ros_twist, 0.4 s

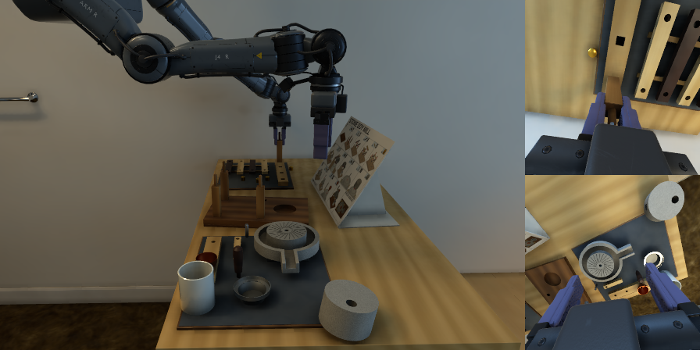R 631 -119 314, 0 0 -100, 0 -100 0, 94. L 371 694 117, 0 0 -100, -97 -25 0, 23. Base. Camera 700 -951 528, -23 92 -32, 97 24 -1

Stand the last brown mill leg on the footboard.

right_twist: {linear: {x: 0.000, y: 0.000, z: 0.000}, angular: {x: 0.00, y: 0.00, z: 0.00}}
right_gripper: {position: 0.094}
left_twist: {linear: {x: 0.009, y: -0.101, z: 0.098}, angular: {x: 0.00, y: 0.00, z: -0.02}}
left_gripper: {position: 0.000}
cmd_vel: {linear: {x: 0.000, y: 0.000}, angular: {z: 0.000}}
